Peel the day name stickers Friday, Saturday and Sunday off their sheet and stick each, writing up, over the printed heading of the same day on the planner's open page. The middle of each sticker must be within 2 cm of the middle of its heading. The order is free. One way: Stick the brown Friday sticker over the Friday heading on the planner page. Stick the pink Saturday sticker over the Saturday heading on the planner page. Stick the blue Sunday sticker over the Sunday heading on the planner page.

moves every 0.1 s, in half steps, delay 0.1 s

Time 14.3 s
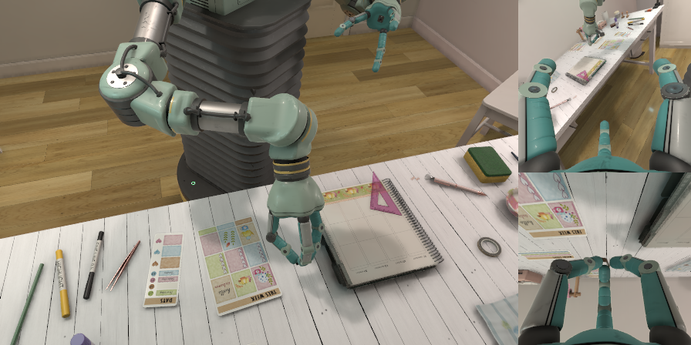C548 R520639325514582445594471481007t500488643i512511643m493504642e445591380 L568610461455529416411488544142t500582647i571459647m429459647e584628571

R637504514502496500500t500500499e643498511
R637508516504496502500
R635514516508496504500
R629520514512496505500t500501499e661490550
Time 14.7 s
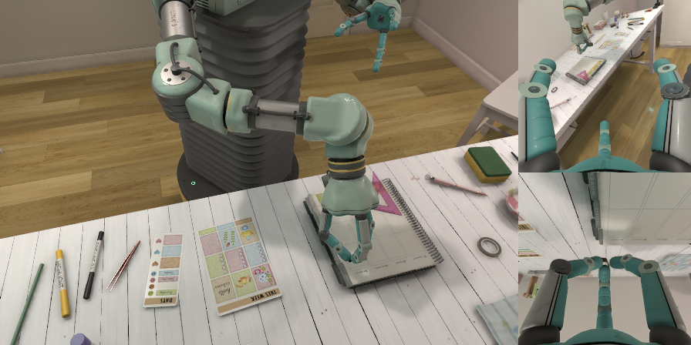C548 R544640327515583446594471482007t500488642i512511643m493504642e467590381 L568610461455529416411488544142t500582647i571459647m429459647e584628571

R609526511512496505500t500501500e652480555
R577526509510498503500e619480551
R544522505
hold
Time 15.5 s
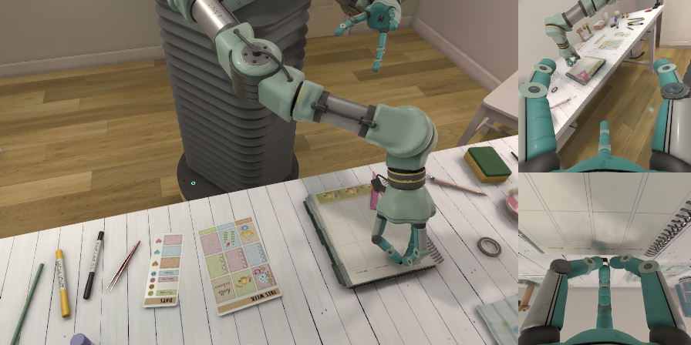C548 R566647329514587453595476482007t500489642i512511643m494504642e496588391 L568610461455529416411488544142t500582647i571459647m429459647e584628571

hold
hold
R496496502502500500500
hold
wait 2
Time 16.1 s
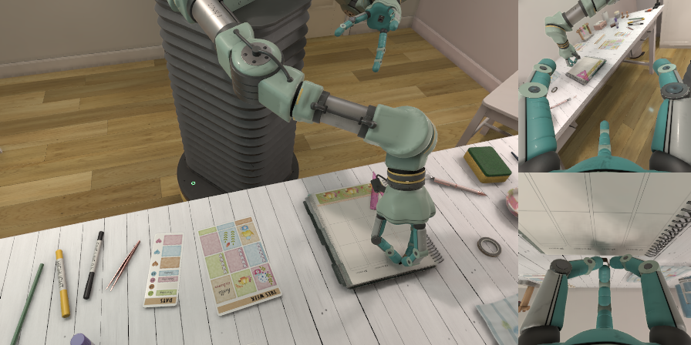C548 R566647329513587453595476482007t500489642i512511643m494504642e496587391 L568610461455529416411488544142t500582647i571459647m429459647e584628571

R498502506
R497508510498498500500
R497512510
R496510506t500495500i503502501m496502501
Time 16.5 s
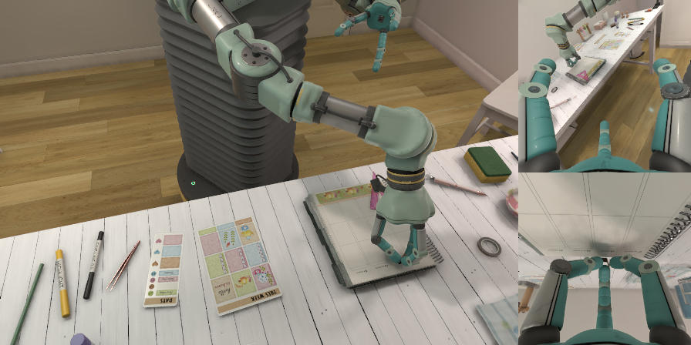C548 R566648330514587453595476482007t500489642i512511643m494504642e496588391 L568610461455529416411488544142t500582647i571459647m429459647e584628571

R500504502t500484502i512505502m485509503
R502500502t500480503i513505502m484509503
R504496502t500482503i512504502m486508503
R506496502t500487503i505501502
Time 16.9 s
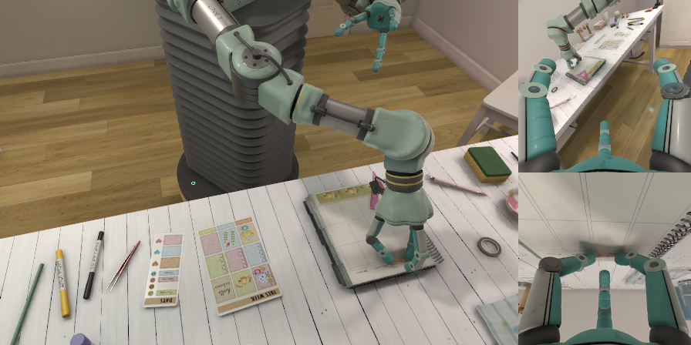C548 R567649330514587453595476483033t500474644i522515645m481511645e496589391 L568610461455529416411488544142t500582647i571459647m429459647e584628571

R504498502t500489503
R504500502t500495502i501499501
R502502502t500502500i496497498m504498498
R504502502t500505499i494496497m506497498
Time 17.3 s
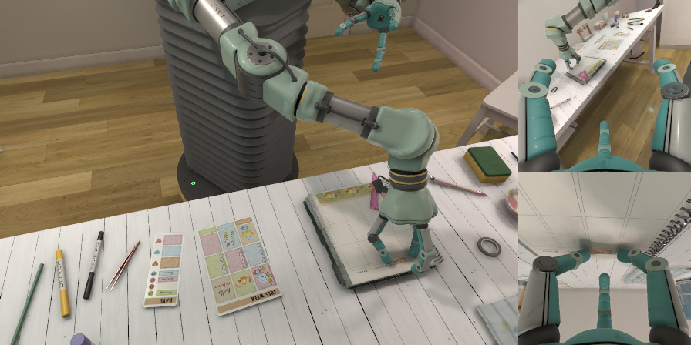C548 R568648330514587453596476483044t500467646i525515647m476514646e498588393 L568610462455529416411488544142t500582647i571459647m429459647e584628571

Rm506497498
Ri497498499
R500500502t500503500m503498500
hold
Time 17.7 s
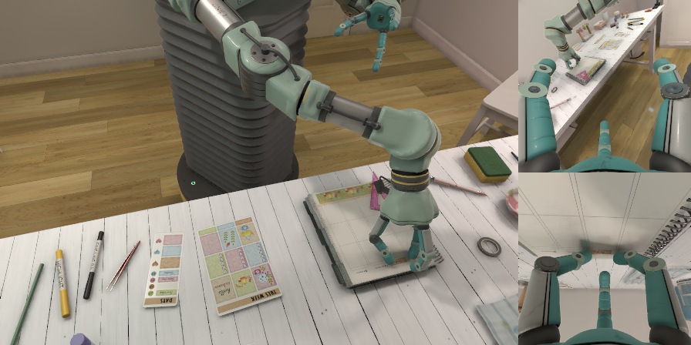C548 R568648330513587453596476483033t500470645i520512644m482511644e500588394 L568610461454529416411488544142t500582647i571459647m429459647e584628571

hold
R498502502t500501501i505503502m492505502
R494502502
R492502502t500501501i505503502
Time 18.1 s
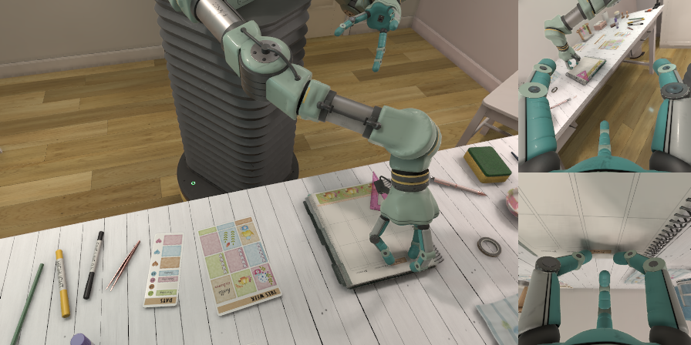C548 R568648330513587453596476483035t500470646i521512645m480511645e500588394 L568610462455529416411488544142t500582647i571459647m429459647e584628571

R488500501
R488494501
R488488501t500499501
hold
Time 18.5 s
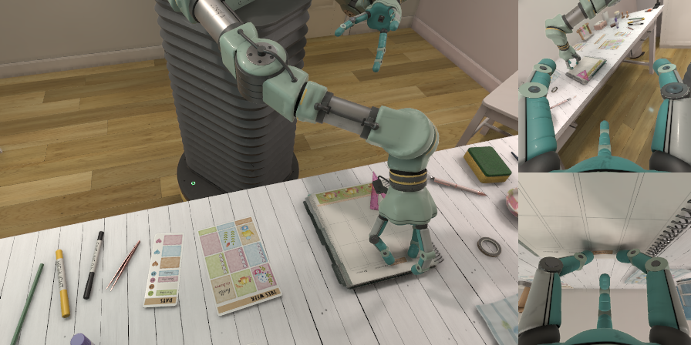C548 R568648330514587453596476483040t500473646i525514646m475515646e498588393 L568610461455529416411488544142t500582647i571459647m429459647e584628571

hold
R496494502
hold
hold
R496496504t500506499i497498500m503498500
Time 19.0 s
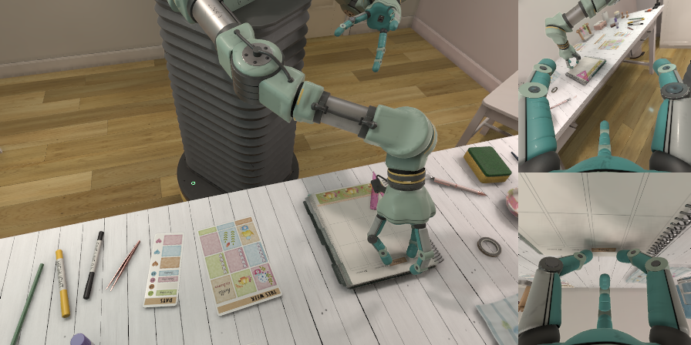C548 R567647330514587453595476483041t500471647i525515646m475515646e496588391 L568610461454529416411488544142t500582647i571459647m429459647e584628571

Rt500513499i490494500m509494500
R494496506t500513499m510494500
R492496506t500510500i490494500m510494500
Rt500504500i496497500m504498500
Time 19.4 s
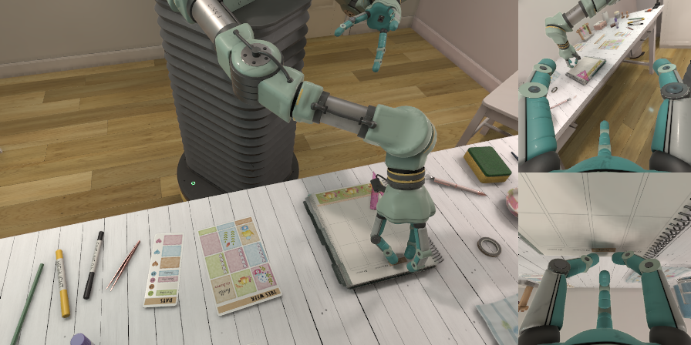C548 R566647330514587453595476483021t500483646i517510647m483510647e496588391 L568610461455529416411488544142t500582647i571459647m429459647e584628571

R492496504t500503500i496497500m504498500
R494500504t500502499i497498498m503498498
R496504502t500507497i491495495m509495495
R498510502t500501500i498499499m502499499
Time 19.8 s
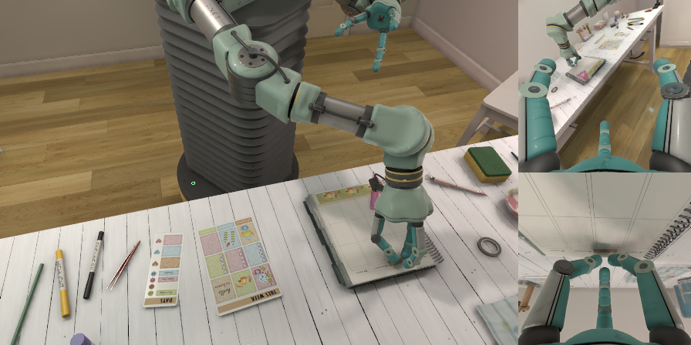C548 R566647331514587453595476483011t500487646i512507646m488507646e495588390 L568610461455529416411488544142t500582647i571459647m429459647e584628571

R498512502t500504498i494497497m506497497
R498512504t500506497i491495496m509495496
R496510502t500497502i503502503m498501503
R498506502t500499501i502501501m498501501
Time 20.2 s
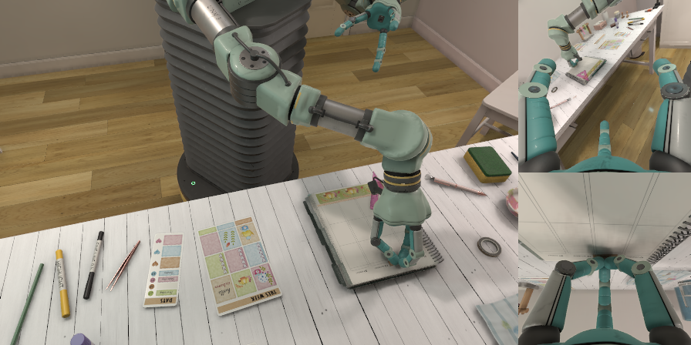C548 R566650331514587453595476483000t500492644i506503643m494504643e495589391 L568610461455529416411488544142t500582647i571459647m429459647e584628571

R496504502t500495503i505503503m495503503
R496504502t500494503
Rt500493503
Rt500493503i504502502
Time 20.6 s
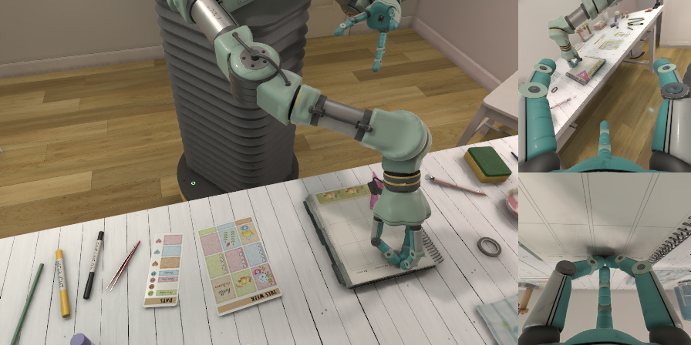C548 R566650331514587453595475483005t500491645i509505645m489506646e495590391 L568610462455529416411488544142t500582647i571459647m429459647e584628571

Rt500492503
Rt500492504i504502503
Rt500491504i505503503
R494496502t500491504
R492486502t500490504
R484478501t500490504i505503502
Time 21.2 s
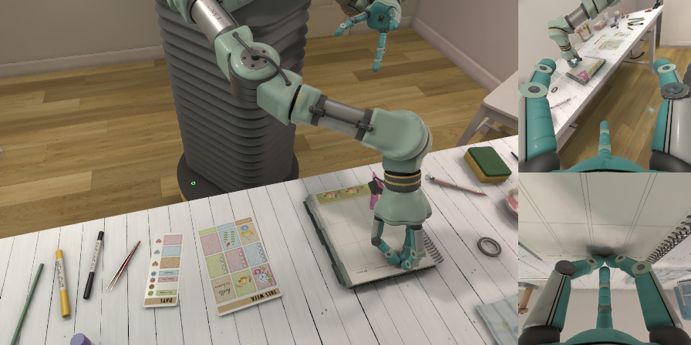C548 R566649331514587453595475483007t500489645i510506646m489507646e495589391 L568610462455529416411488544142t500582647i571459647m429459647e584628571

R474470500498502498500i502501501
R444466497492504496500t500500501i499499499
R416464495488504495500t500501498i501500499m496502500
R387470493488506495500t500494497i509505498m489506500
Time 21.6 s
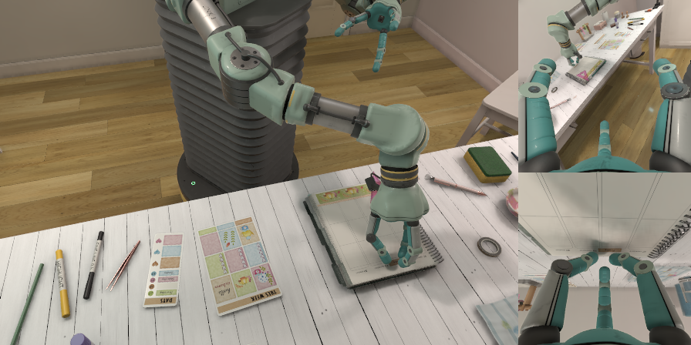C548 R563646330514586452595475482017t500480649i514508648m489507646e489588388 L568610461454529416411488544142t500582647i571459647m429459647e584628571

R375474494490506495500t500491497i511506499m488507500
R371482494492508496500t500492499
R371486492494508496500
R373488492498508498500
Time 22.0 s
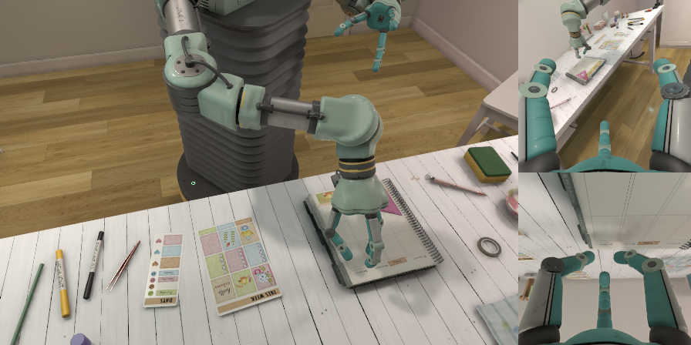C548 R543641329515582445594471481035t500474646i522513646m478513646e466587380 L568610461455529416411488544142t500582647i571459647m429459647e584628571

R371490490500508500500
R371492492504508500500
R371496490506508502500
R371498490510506501500e402478508
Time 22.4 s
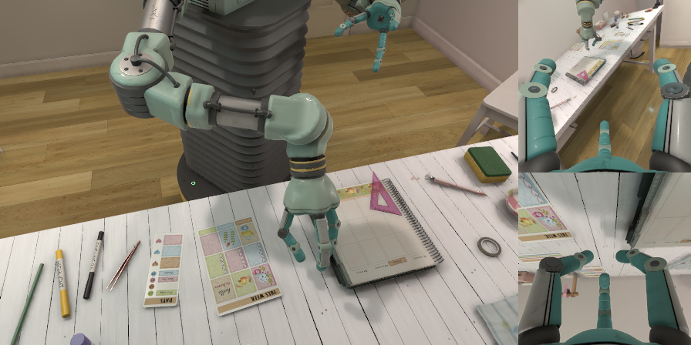C548 R521640327513582444592470477039t500473647i524514646m476514647e446586378 L568610461455529416411488544142t500582647i571459647m429459647e584628571

R373498490514506503500e407470512
R373498490518508503500
R373500490520508503500
R373504490524508505500
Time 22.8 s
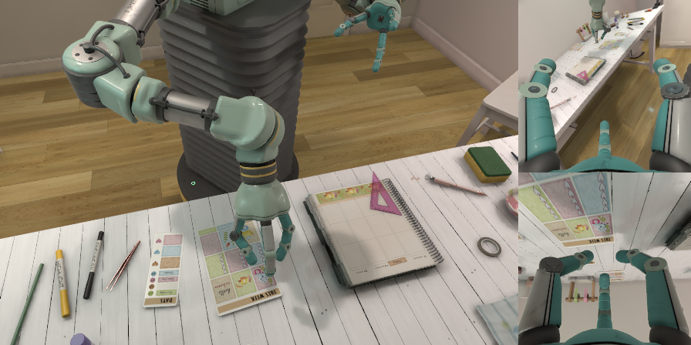C548 R500640325510586449592472471039t500473647i524514646m476514647e428581380 L568610461455529416411488544142t500582647i571459647m429459647e584628571

R371506490528508504500
R373508490532508506500
R375514490534508506500
R379522489536506506500
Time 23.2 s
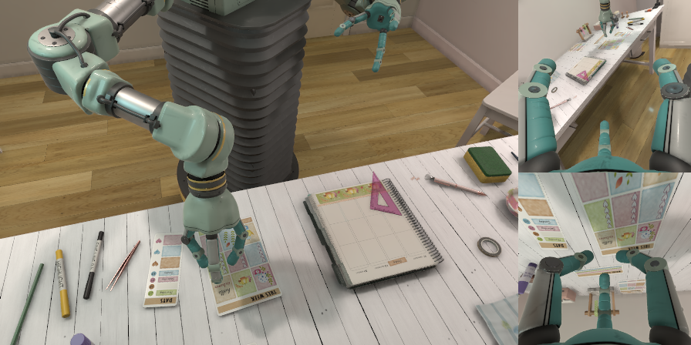C548 R478642323505593463591480463039t500473647i524514646m476514647e416577383 L568610461455529416411488544142t500582647i571459647m429459647e584628571

R389528491534506504500
R417530493526506502500
R448528497518504503500
R476518499
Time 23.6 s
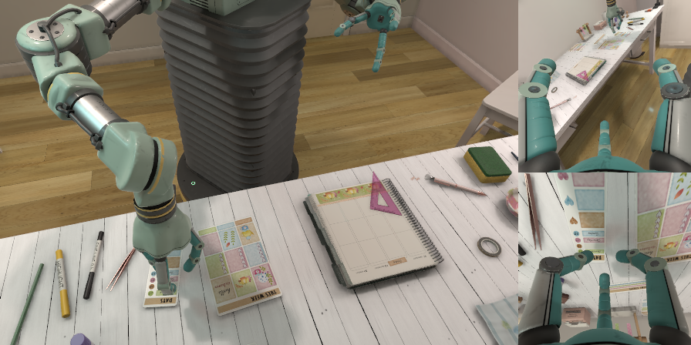C548 R459647321502598482590490457039t500473647i524514646m476514647e413576385 L568610461455529416411488544142t500582647i571459647m429459647e584628571

R490508503
hold
hold
R500496502
